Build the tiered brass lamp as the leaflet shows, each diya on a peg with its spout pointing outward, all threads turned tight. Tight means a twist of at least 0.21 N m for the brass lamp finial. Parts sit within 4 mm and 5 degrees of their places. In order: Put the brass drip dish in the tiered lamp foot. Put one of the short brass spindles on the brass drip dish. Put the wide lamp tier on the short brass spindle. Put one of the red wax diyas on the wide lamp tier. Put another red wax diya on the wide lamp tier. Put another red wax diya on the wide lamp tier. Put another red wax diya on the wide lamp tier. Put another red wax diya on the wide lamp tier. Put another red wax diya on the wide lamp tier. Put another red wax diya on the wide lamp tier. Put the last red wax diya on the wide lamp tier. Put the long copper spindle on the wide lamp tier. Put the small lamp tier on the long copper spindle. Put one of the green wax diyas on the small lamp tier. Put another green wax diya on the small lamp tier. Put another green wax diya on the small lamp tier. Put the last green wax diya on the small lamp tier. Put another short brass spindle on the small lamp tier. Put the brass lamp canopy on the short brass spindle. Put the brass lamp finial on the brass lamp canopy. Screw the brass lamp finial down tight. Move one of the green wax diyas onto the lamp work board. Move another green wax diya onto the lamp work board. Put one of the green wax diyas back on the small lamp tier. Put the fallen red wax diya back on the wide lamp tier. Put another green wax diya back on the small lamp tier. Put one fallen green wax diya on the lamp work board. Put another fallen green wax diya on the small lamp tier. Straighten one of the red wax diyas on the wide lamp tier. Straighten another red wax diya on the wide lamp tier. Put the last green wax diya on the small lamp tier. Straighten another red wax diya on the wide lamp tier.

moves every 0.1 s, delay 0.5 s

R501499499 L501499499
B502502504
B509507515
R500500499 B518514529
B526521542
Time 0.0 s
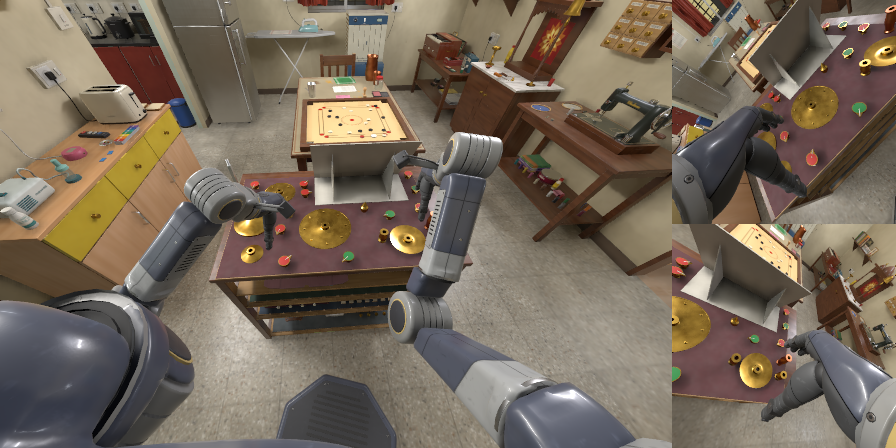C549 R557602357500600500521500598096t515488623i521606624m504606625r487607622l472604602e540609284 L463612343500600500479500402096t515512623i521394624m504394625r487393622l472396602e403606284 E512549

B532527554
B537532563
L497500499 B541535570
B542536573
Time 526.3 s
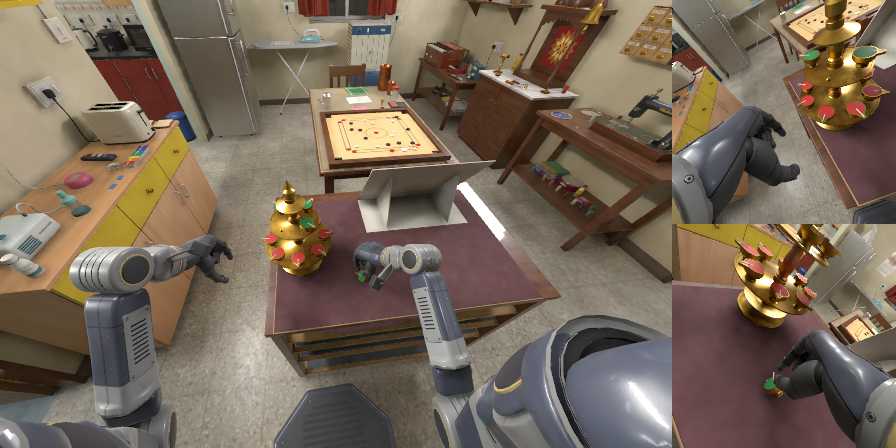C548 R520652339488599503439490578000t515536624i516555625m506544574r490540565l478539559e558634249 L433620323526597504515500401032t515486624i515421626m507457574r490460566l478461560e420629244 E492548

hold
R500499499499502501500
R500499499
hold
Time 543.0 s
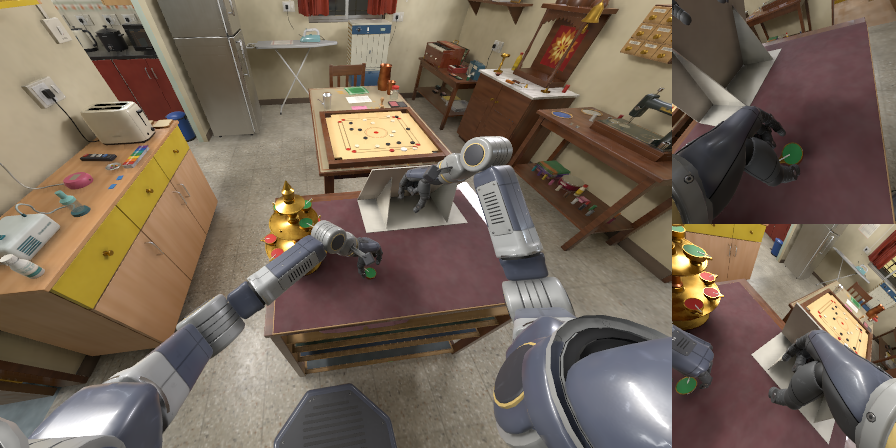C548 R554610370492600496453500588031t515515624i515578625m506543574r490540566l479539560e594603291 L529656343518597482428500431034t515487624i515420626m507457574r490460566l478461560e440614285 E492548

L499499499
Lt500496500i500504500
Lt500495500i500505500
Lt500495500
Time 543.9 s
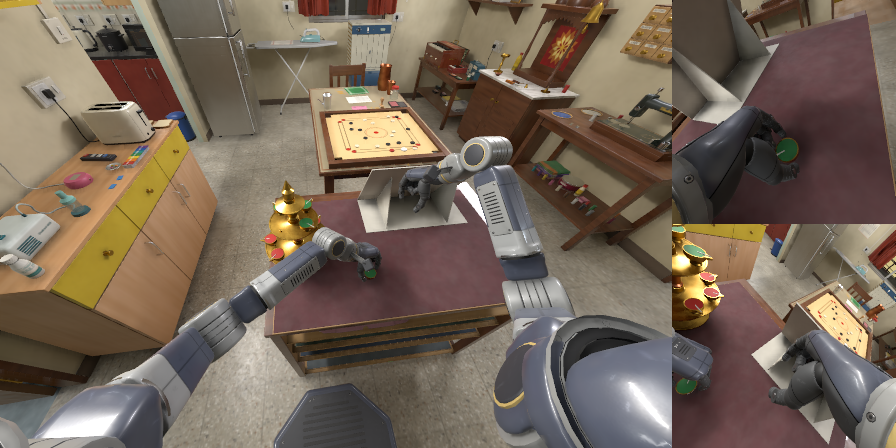C548 R554610370492600496453500588031t515515624i515578625m506543574r490540566l479539560e594603291 L529662342518597481428500431028t515484624i515423626m507457574r490460566l478461560e441616284 E492548

Lt500494499i500507499m500500499r500500499l501500499
Lt500489498i501511497m500500497r500500497l501500497
Lt501487497i502513497
Lt501485497i502514497m500500497r500500497
Lm500500497r500500497l501499497
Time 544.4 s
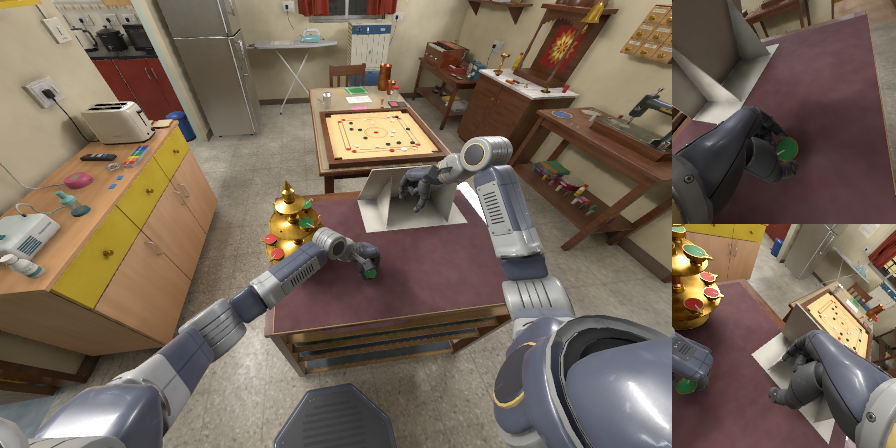C548 R554610370492600496453500588031t515515624i515578625m506543574r490540566l479539560e594603291 L529662342518597481428500431022t515480625i515428626m507457574r490460566l478461560e441616284 E492548

Lm500500497
Lm500500497r500500497
Lm500500497r500500497l500500498
hold
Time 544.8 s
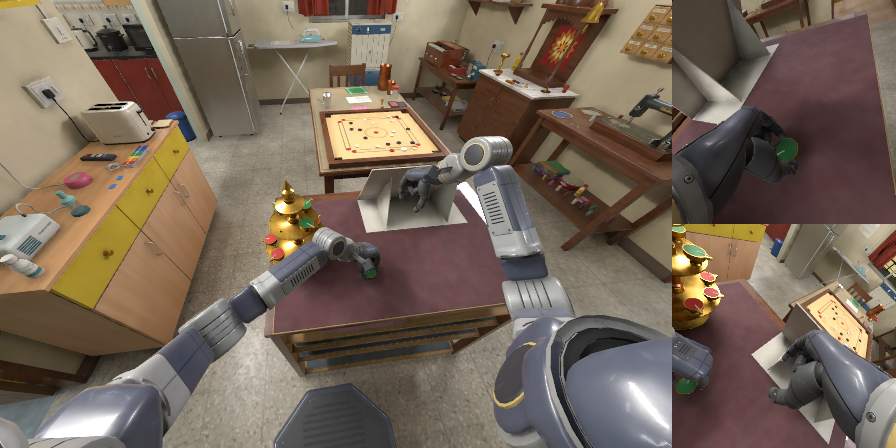C548 R554610370492600496453500588031t515515624i515578625m506543574r490540566l479539560e594603291 L529662342518597481428500431021t515479624i516430625m507457572r490460563l479461557e441616284 E492548

Lm500500497r500499497l500500498
L499498499
hold
Lm500499498r499499499l500499499
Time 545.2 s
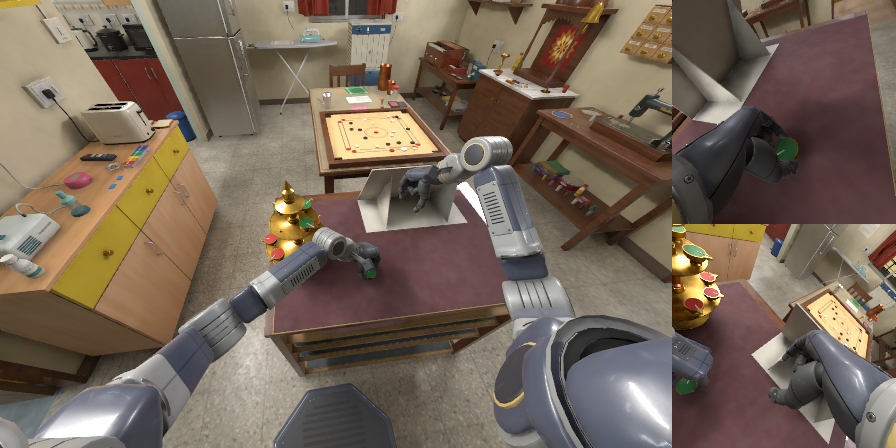C548 R554610370492600496453500588031t515515624i515578625m506543574r490540566l479539560e594603291 L529662342518597481428500431021t515479624i515430626m507457568r490460560l479460555e441616284 E492548

hold
hold
L498493499m500499499r500499499l500499499
L498484498500499500500
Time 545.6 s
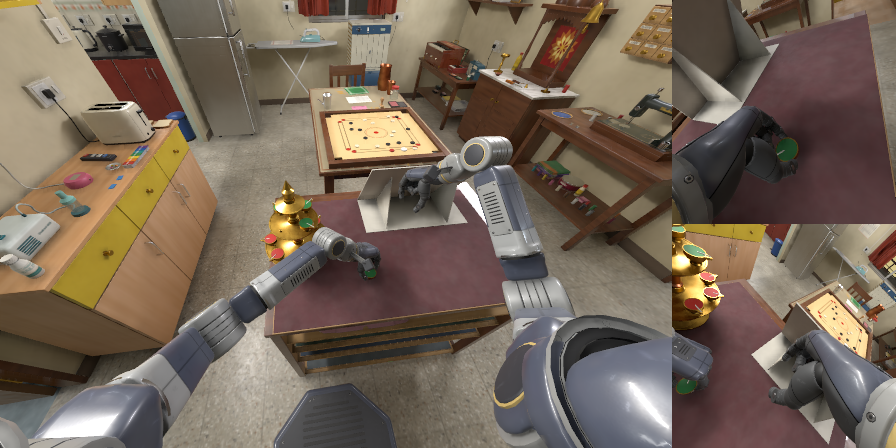C548 R554610370492600496453500588031t515515624i515578625m506543574r490540566l479539560e594603291 L529662342518597481428500431021t515479624i515430626m507457565r491459557l479460552e441616284 E492548

L495472496500497500500
L492463493500495500500e489496503
L487456488500491500500
L481454483500487500500
L477455479500485500500
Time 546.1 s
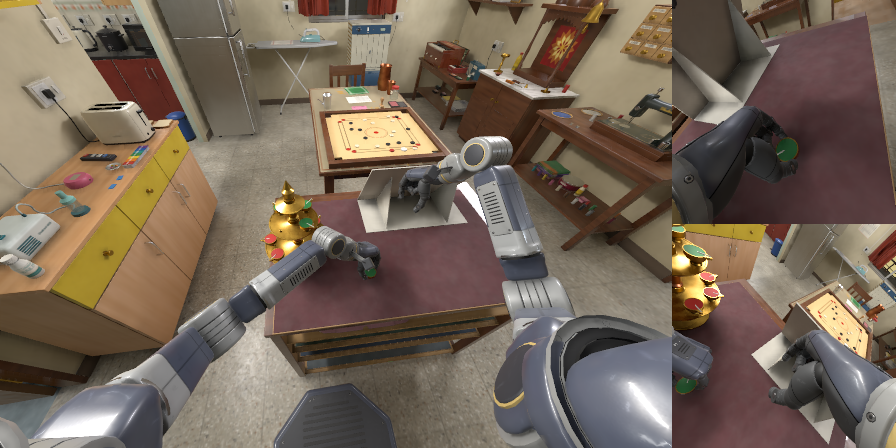C548 R554610370492600496453500588031t515515624i515578625m506543574r490540566l479539560e594603291 L528660342518597482428500431021t515479624i515430626m507455563r490458556l478459551e440615284 E492548

L475456478499483500500
L474457477499482500500
L473458477499482500500e493497501
L473458477499481501500
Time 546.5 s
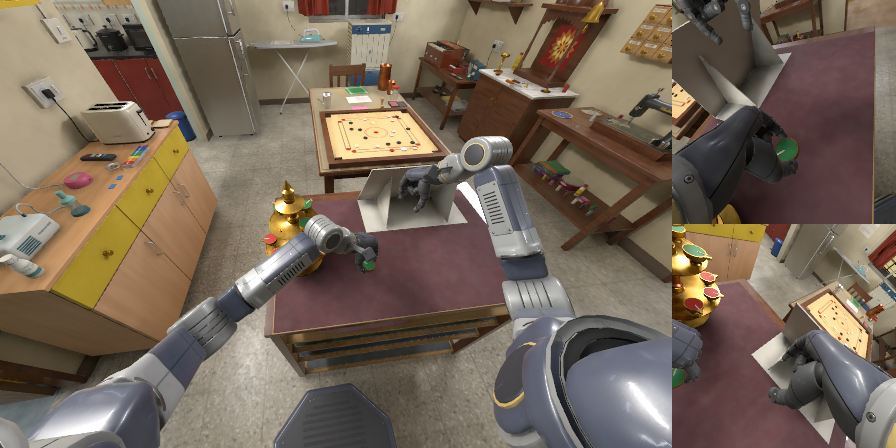C548 R554610370492600496453500588031t515515624i515578625m506543574r490540566l479539560e594603291 L524643339520597484436501423022t515479624i515430626m507455563r490458556l478458551e436615284 E492548

L474458477500481501500
L474459477500482500500
L474460478499482500500
L474466482499483501500
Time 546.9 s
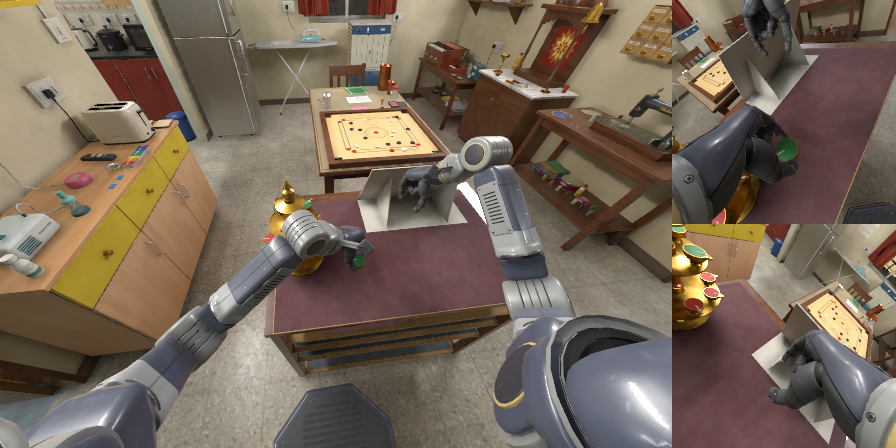C548 R554610370492600496453500588031t515515624i515578625m506543574r490540566l479539560e594603291 L514624330524596490457501410022t515479624i515430626m507455563r490458556l478458551e432617280 E492548

L476472486499485501500e489471523
L474476489499485500500e463449527
L468480492499483500500e448435523
L463487497499482501500e450443510
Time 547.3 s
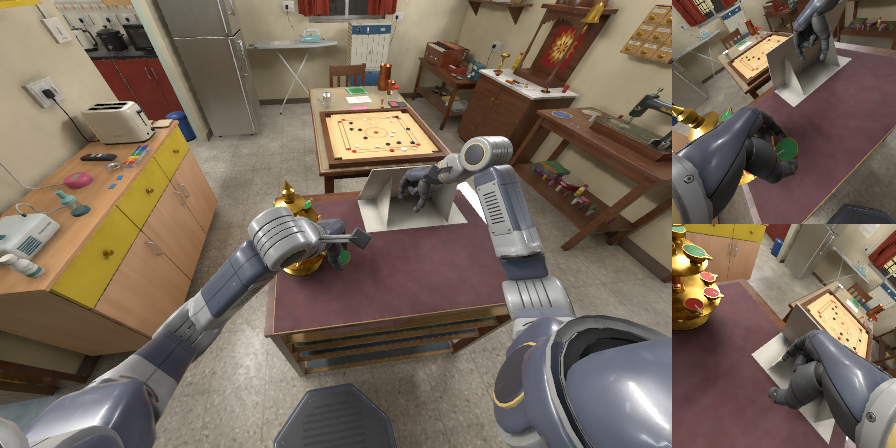C548 R554610371492600496453500588031t515515624i515578625m506543574r490540566l479539560e594603291 L501604320527596498488501401022t515479624i515430626m507455563r490458556l478458551e431612285 E492548

L460495502499482501500e458462495
L458503508499482500500e459476483
L457511514500482500500e456480475
L456516519500482500500e457478471
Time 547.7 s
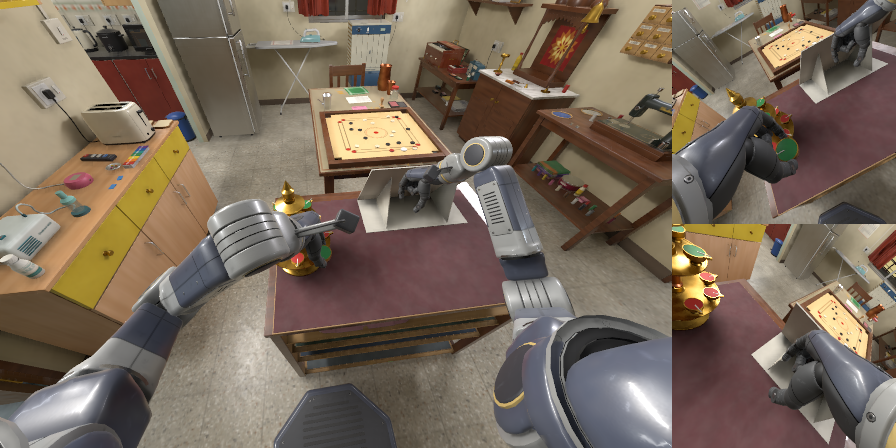C548 R554610371492600496453500588031t515515624i515578625m506543574r490540566l479539560e594603291 L491595316527596503509501400022t515479624i515430626m507455563r490458556l478458551e424600293 E492548

L457518521500483500500e461474470
L466516524500484500500e476472481
L480513529500486500500e494483497
L492510532500488500500e508494510
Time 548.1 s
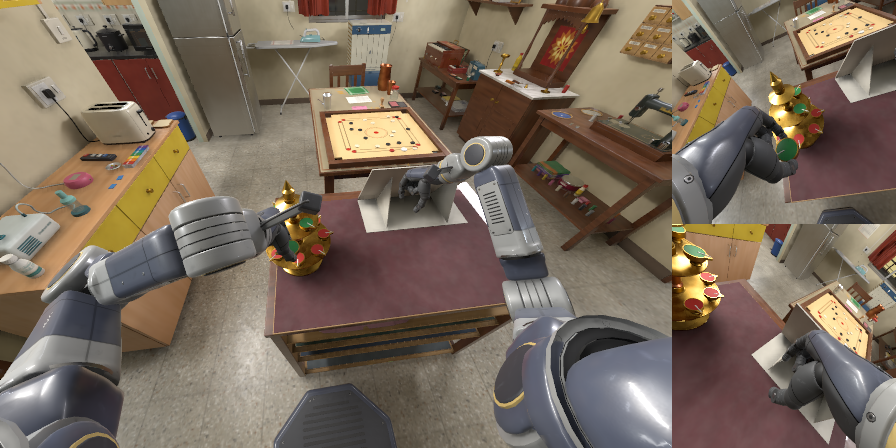C548 R554610370492600496453500588031t515515624i515578625m506543574r490540566l479539560e595603291 L474594319525596510536500407021t515479624i515430626m507455563r490458556l478458551e405582292 E492548

L500508534500489501500e515498518
L505507532501491501500
L508506525501494500500
L509505518
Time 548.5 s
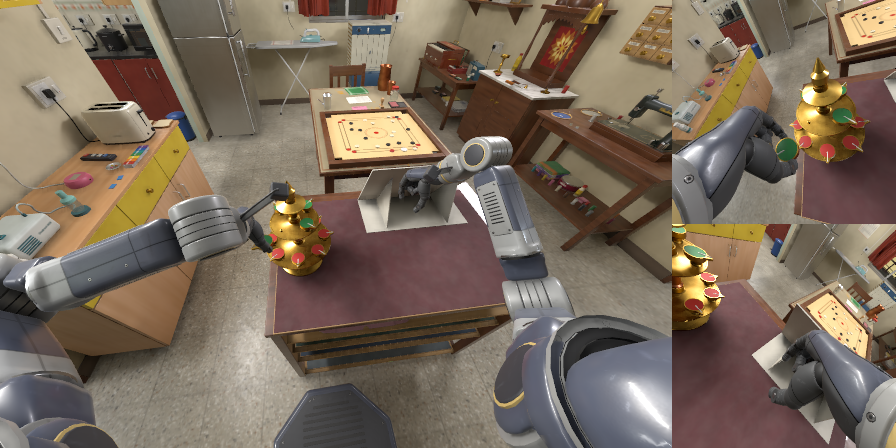C548 R554610371492600496453500588031t515515624i515578625m506543574r490540566l479539560e595603291 L458602330522596515558500418021t515479624i515430626m507455563r490458556l478458551e390572281 E492548

L509505514500499500500
L507503510
L504501504
L501500500
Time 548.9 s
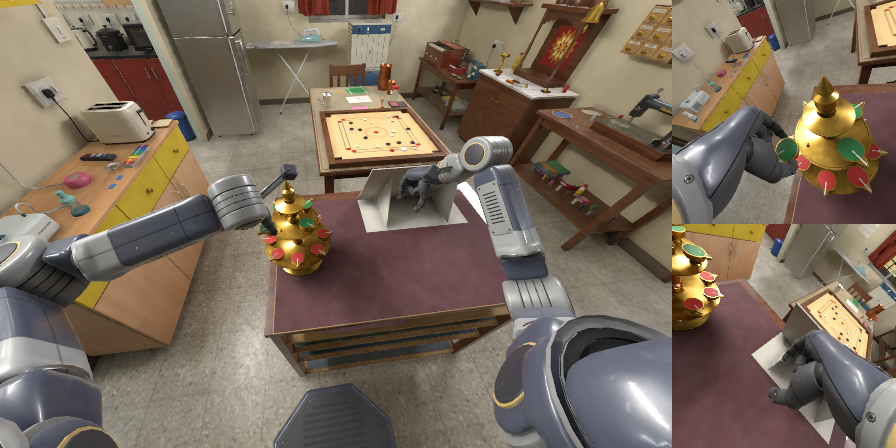C548 R554610370492600496453500588031t515515624i515578625m506543574r490540566l479539560e595603291 L458605344519597518569500428021t515479624i515430626m507455563r490458556l478458551e394570287 E492548

hold
hold
L499504499501499500500
L499509499501498500500
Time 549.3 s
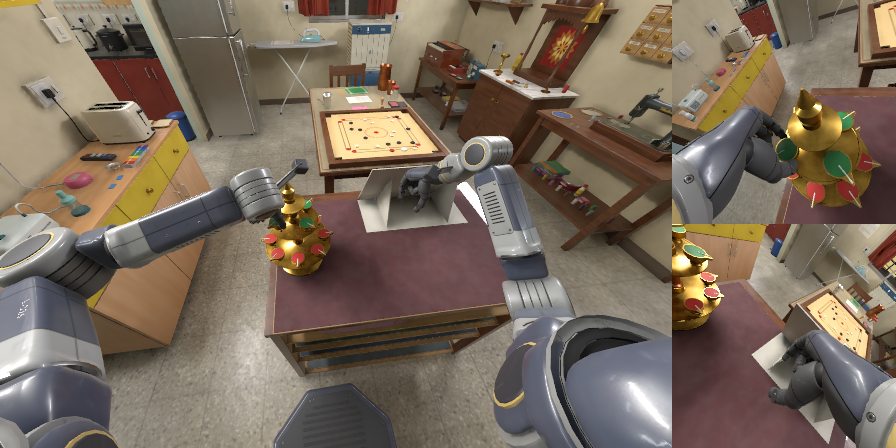C548 R554610370492600496453500588031t515515624i515578625m506543574r490540566l479539560e595603291 L462607350518597518570500429021t515479624i515430626m507455563r490458556l478458551e400571292 E492548

L500510499500498500500e500502500
L500509499t502490498i501511498r500499500
L500505499t500496499i500504499
Lt500501500i500499500r500501500
Lt499502500i500498500r500501500
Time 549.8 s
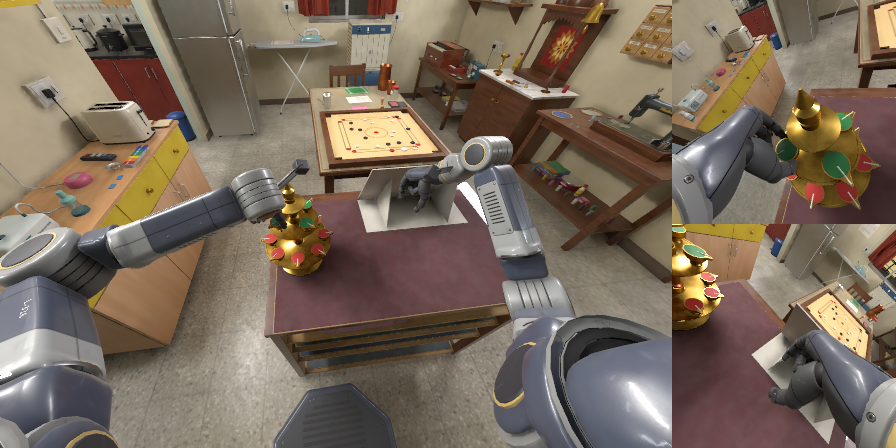C548 R554610370492600496453500588031t515515624i515578625m506543574r490540566l479539560e595603291 L462608350518597519571500429021t515479624i515430626m507455563r490458556l478458551e400572292 E492548

Lt500503500i501497500
Lt500504500i500496500
Lt500506500i500493500m500501505r500500503l500501504
Lt500504500m500501506r500501503l500501503
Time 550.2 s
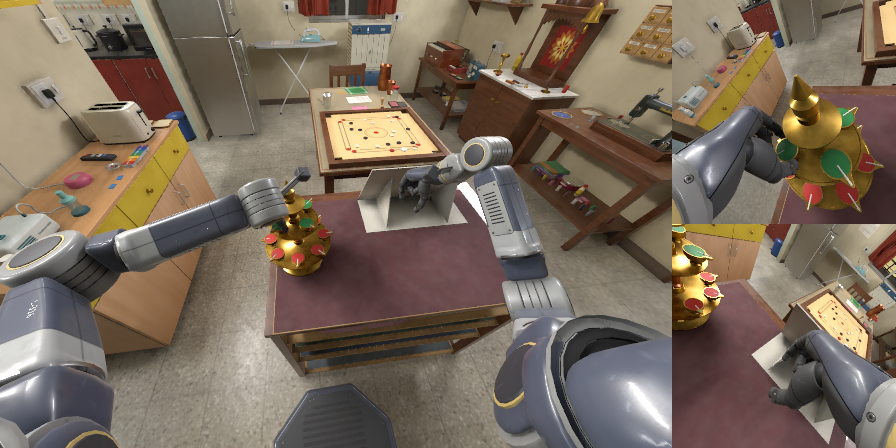C548 R554610370492600496453500588031t515515624i515578625m506543574r490540566l479539560e595603291 L462613350518597519572500431022t516479624i515429626m507455563r490457556l478458551e401573292 E492548

Lt500502500m500500506r500501507l501502506
Lm499500506l500500503
Lm499500505l500500503
Lm500501504r500500502l500500502
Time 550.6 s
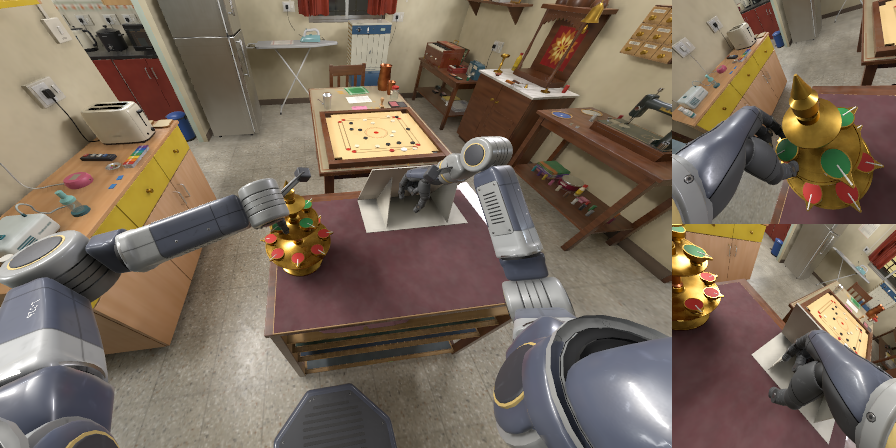C548 R554610370492600496453500588031t515515624i515578625m506543574r490540566l479539560e595603291 L462612351518597519572500431028t515483624i516425626m507455563r490458556l478458551e401573292 E492548

Lm500501503r500500502
Lr500500502
Lm500500501r500500502l500500501
L498498498
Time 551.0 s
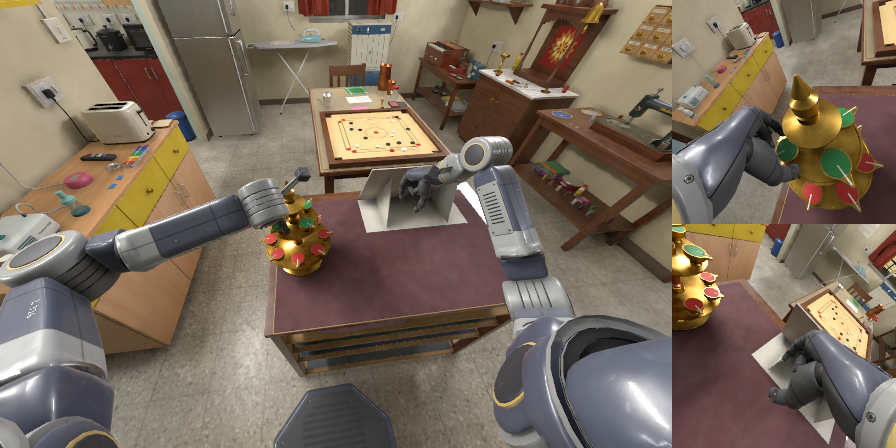C548 R554610370492600496453500588031t515515624i515578625m506543574r490540566l479539560e595603291 L462612351518597519572500431033t515486624i515421626m507456570r490459562l479460556e401573292 E492548

L495492494
L491485488500501500500l501501501
L483484479500503500500
L475487473500506500500
L467492472500511500500e464499459
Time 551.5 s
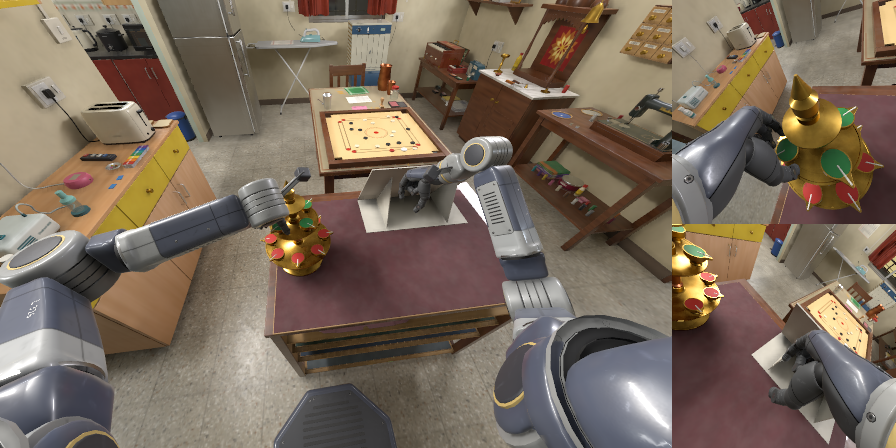C548 R554610370492600496453500588031t515515624i515578625m506543574r490540566l479539560e595603291 L462612351518597519572500431032t515486624i515420626m506457574r490459565l478460558e401573292 E492548

L462496476500515499500e460502445
L459499480500517500500e462505436
L459501482500518500500e471507433
L459502484499518500500e479507434
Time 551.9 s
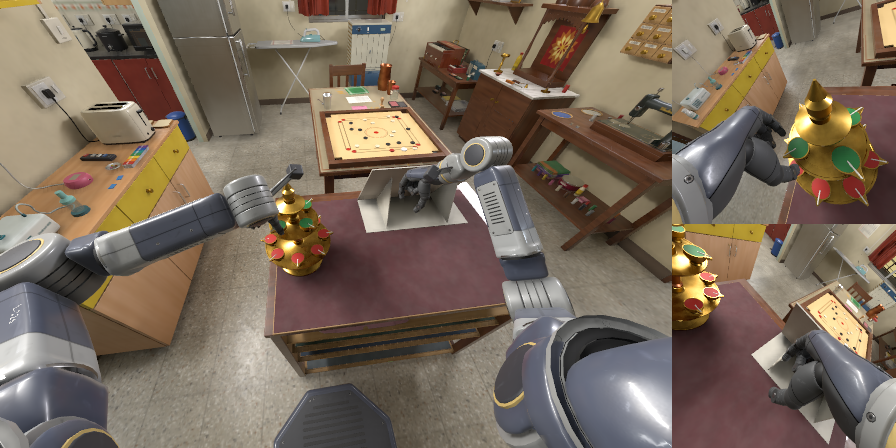C548 R554610370492600496453500588031t515515624i515578625m506543574r490540566l479539560e594603291 L458608346518597519571500429033t515486624i515420626m506457574r490460566l479461560e396572288 E492548

L461501485500518500500
L468500487501515500500
L477500490501511500500
L487500495500506500500
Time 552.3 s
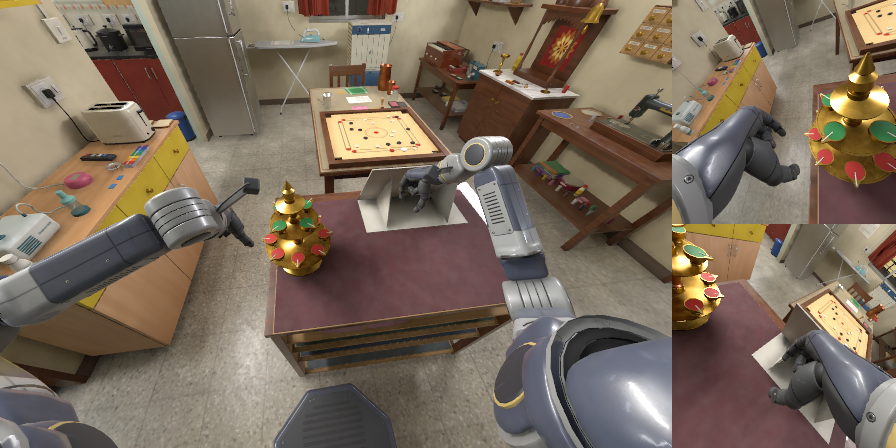C548 R554610370492600496453500588031t515515624i515578625m506543574r490540566l479539560e595603291 L440605335522597514552500415033t515486624i515420626m506457574r490460566l479461560e377573259 E492548

hold
hold
hold
hold
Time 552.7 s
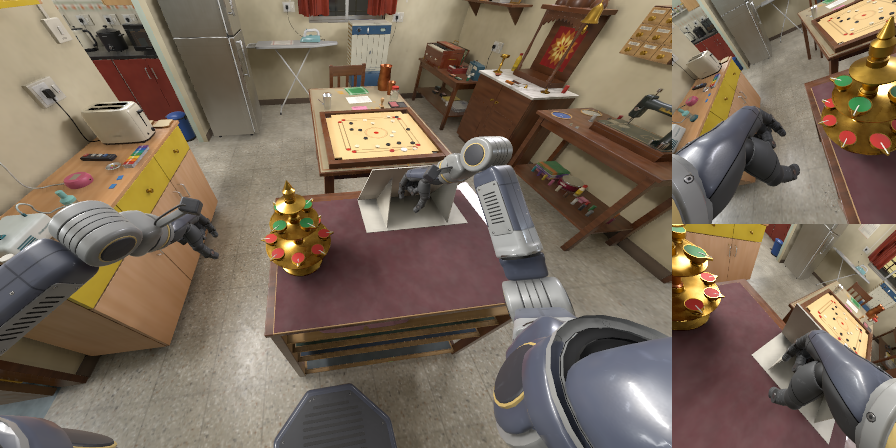C548 R554610371492600496453500588031t515515624i515578625m506543574r490540566l479539560e595603291 L427606330525596509532500405033t515486624i515420626m506457574r490460566l479461560e374576240 E492548

hold
L501500498
hold
hold
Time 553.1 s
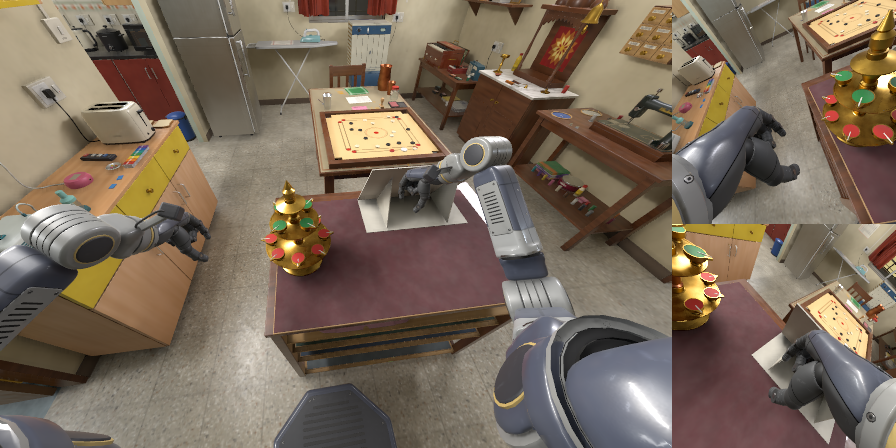C548 R554610371492600496453500588031t515515624i515578625m506543574r490540566l479539560e595603291 L423606329526596508527500404033t515486624i515420626m506457574r490460566l479461560e374577235 E492548

hold
hold
hold
hold
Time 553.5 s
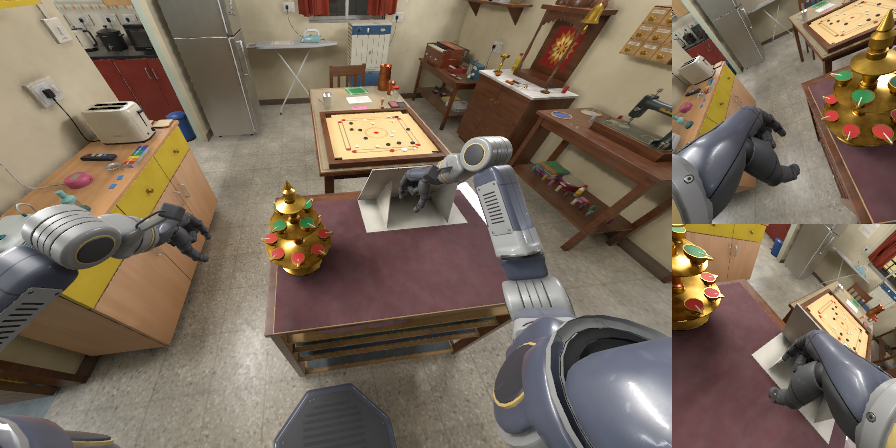C548 R554610371492600496453500588031t515515624i515578625m506543574r490540566l479539560e595603291 L424606328526596508527500404033t515486624i515420626m506457574r490460566l479461560e374577236 E492548

hold
hold
hold
hold
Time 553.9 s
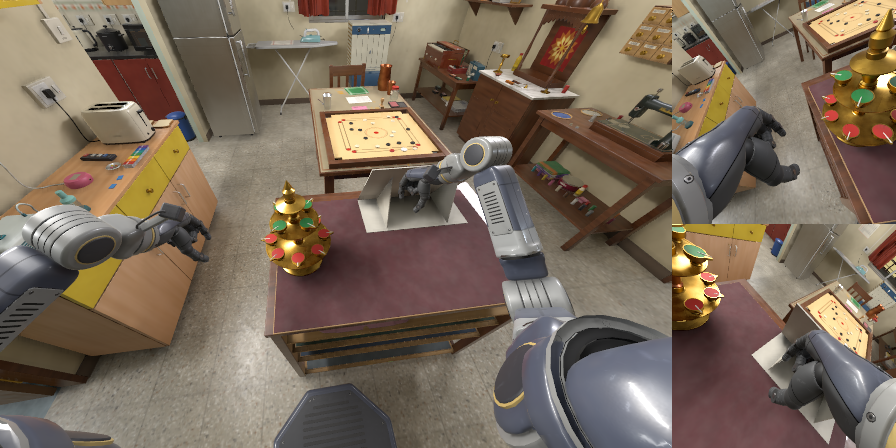C548 R554610371492600496453500588031t515515624i515578625m506543574r490540566l479539560e595603291 L424606328526596507527500404033t515486624i515420626m506457574r490460566l479461560e374577236 E492548

hold
hold
hold
hold
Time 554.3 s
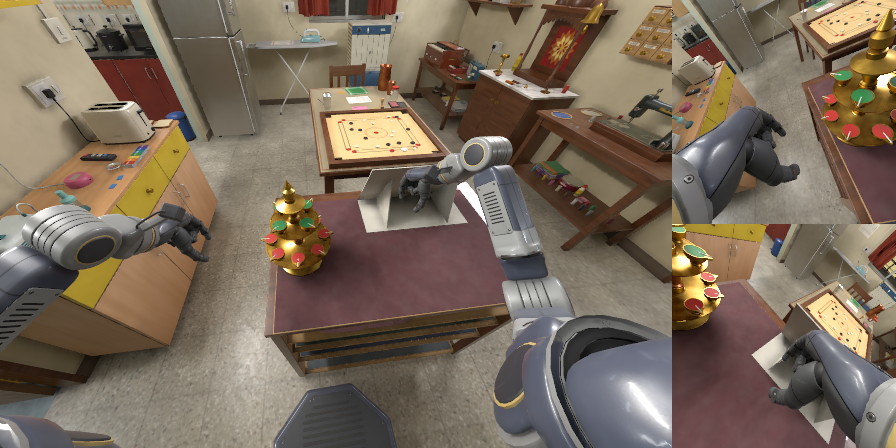C548 R554610371492600496453500588031t515515624i515578625m506543574r490540566l479539560e595603291 L424606328526596507527500404033t515486624i515420626m506457574r490460566l479461560e374577236 E492548

done
